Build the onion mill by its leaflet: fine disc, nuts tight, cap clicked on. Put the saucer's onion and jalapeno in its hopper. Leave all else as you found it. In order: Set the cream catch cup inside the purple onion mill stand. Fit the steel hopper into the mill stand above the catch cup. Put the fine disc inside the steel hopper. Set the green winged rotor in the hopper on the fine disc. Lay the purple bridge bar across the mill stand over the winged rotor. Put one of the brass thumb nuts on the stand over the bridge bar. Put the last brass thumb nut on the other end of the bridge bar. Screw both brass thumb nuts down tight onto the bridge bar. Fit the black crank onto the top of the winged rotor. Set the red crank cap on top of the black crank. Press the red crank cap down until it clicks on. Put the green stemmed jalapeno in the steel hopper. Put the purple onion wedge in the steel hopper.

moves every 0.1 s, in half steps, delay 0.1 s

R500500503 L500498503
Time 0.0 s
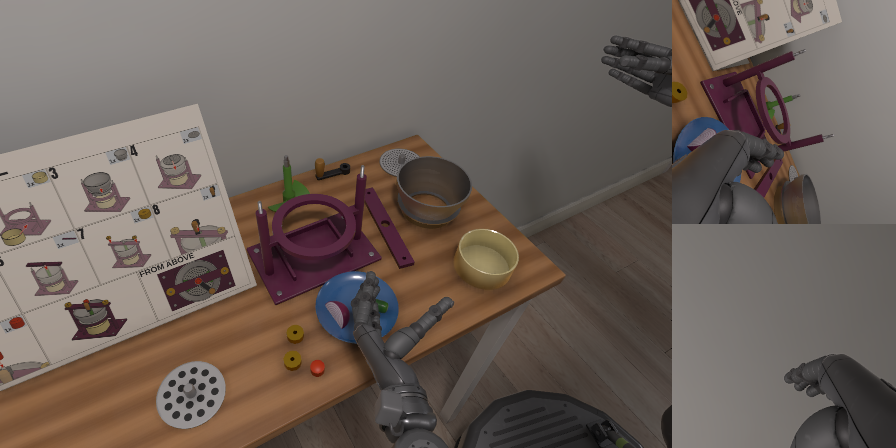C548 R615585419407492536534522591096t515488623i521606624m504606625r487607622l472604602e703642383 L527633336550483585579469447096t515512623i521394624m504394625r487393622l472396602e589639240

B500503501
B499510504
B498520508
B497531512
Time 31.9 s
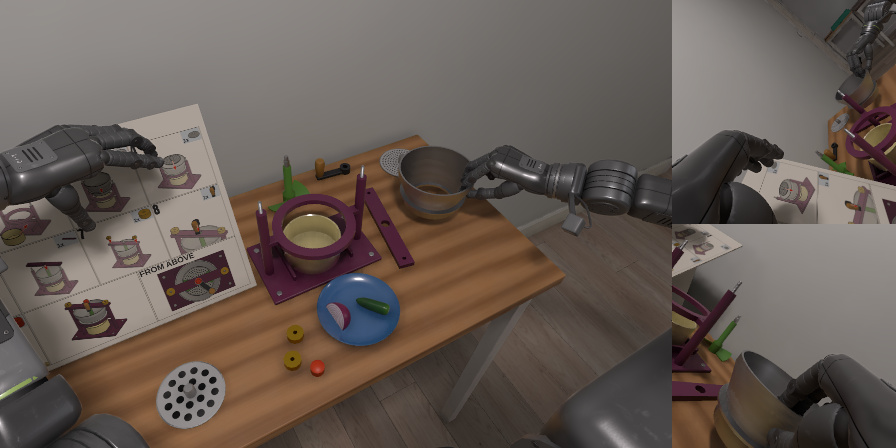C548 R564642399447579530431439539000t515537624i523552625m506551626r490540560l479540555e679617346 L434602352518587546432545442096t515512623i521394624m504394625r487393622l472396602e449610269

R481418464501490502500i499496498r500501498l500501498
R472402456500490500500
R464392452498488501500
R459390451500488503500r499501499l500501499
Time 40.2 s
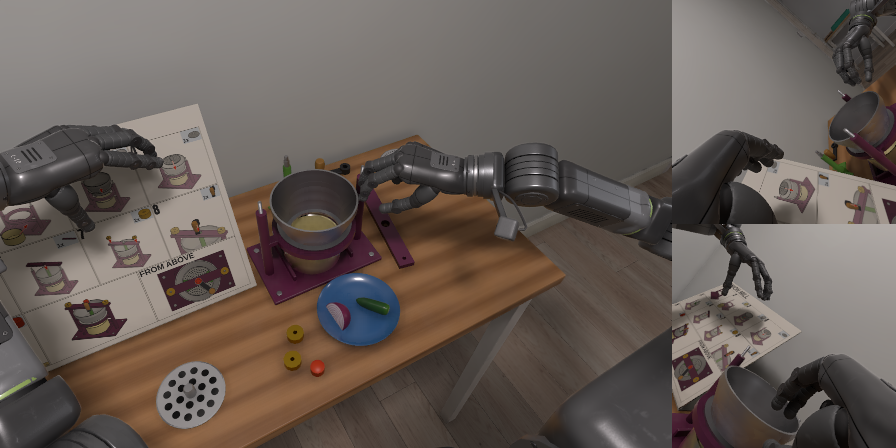C548 R519623373438577515425436517026t515526624i524568625m506568626r490540566l479539559e640631364 L433602352518587546432545442096t515512623i521394624m504394625r487393622l472396602e449610269

R521494549494508489500
R523500564494512487500
R524502575492514483500
R526506584491516482500
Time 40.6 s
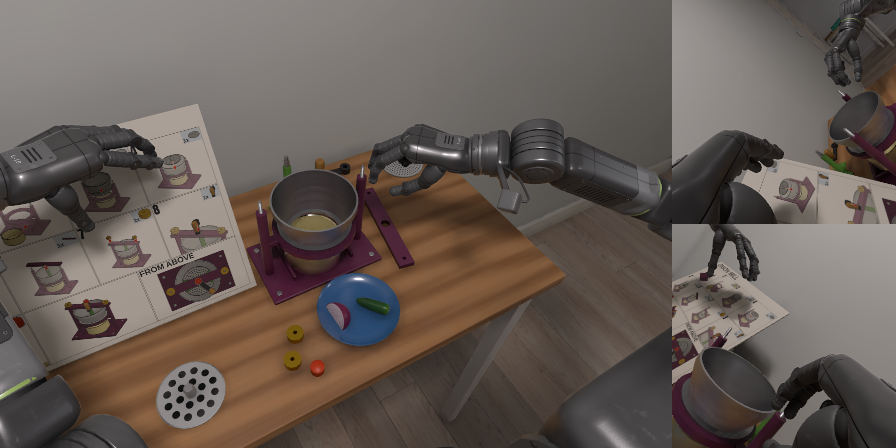C548 R524623383445582516421443524026t515526624i524568625m506568626r490540566l479539559e642625368 L433602352518587546432545442096t515512623i521394624m504394625r487393622l472396602e449610269

R528512593489516480500t500499500i500501500
R531518606488520479500
R533524615488522476500
R534530616487522474500
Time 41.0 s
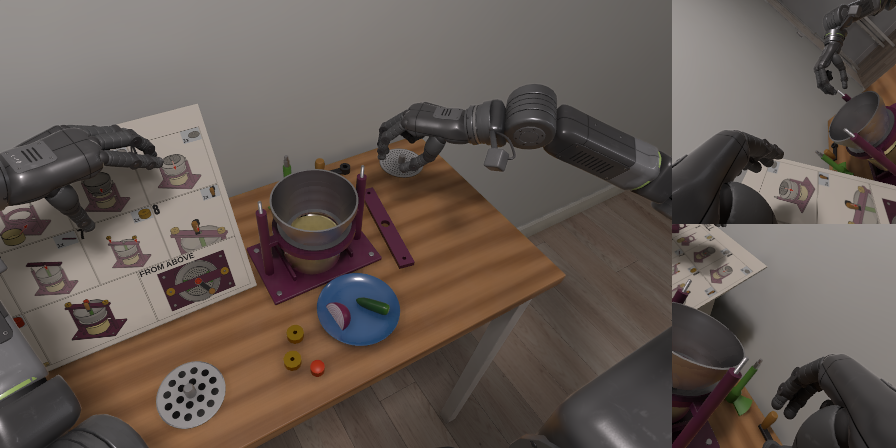C548 R529626402459590515418456537028t515525624i524568625m506568626r490540566l479539559e643619372 L433602352518587546432545442096t515512623i521394624m504394625r487393622l472396602e449610269

R533534615487522474500
R530534604487520477500
R526534594491520479500
R524534581492516481500
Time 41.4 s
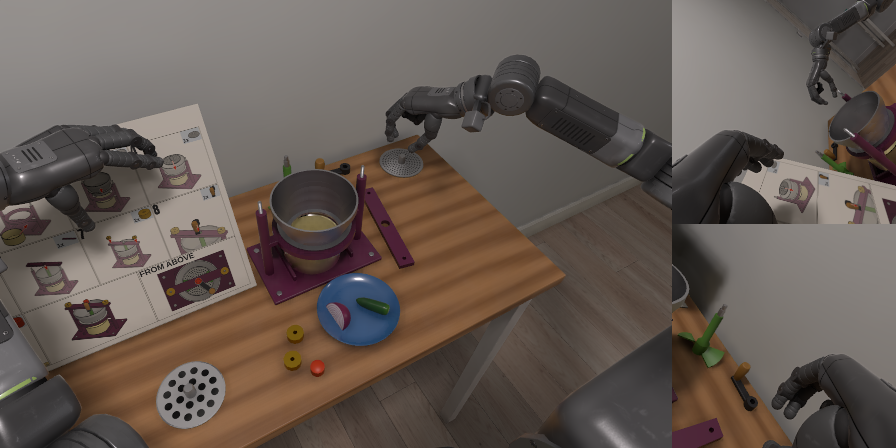C548 R535633423476596511418473551028t515525624i524569625m506568626r490540566l479539559e638614376 L433602352518587546432545442096t515512623i521394624m504394625r487393622l472396602e449610269

R523534574493516482500
R520530566493514485500
R517528560494512487500
R514526550494510489500
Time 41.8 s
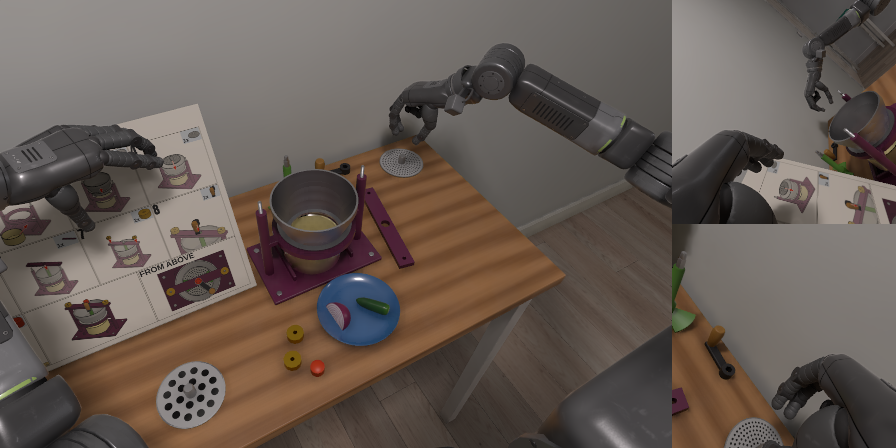C548 R540640437488599508422486560028t515525624i524569625m506568626r490540566l479539559e631611378 L433602352518587546432545442096t515512623i521394624m504394625r487393622l472396602e449610269

R512524537497508492500
R507528522499506496500
R503530510
R502528503
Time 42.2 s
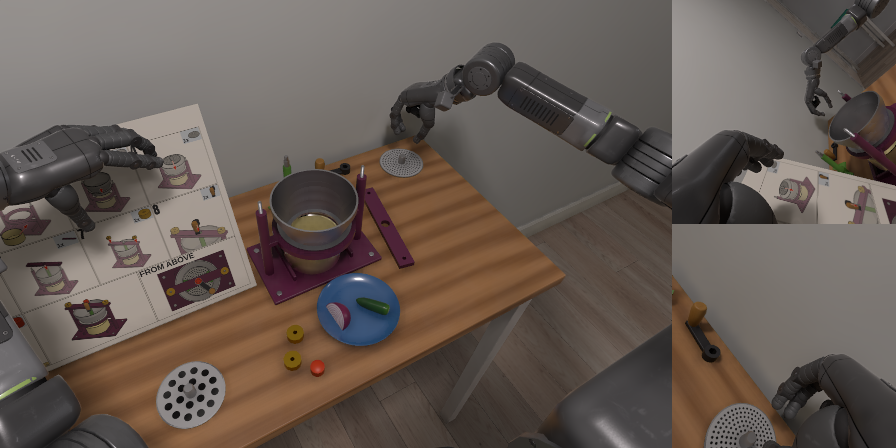C548 R541644443493600505424491564028t515525624i524569625m506568626r490540566l479539559e626610379 L433602352518587546432545442096t515512623i521394624m504394625r487393622l472396602e449610269

R503518500500500500500
R502510499
hold
hold
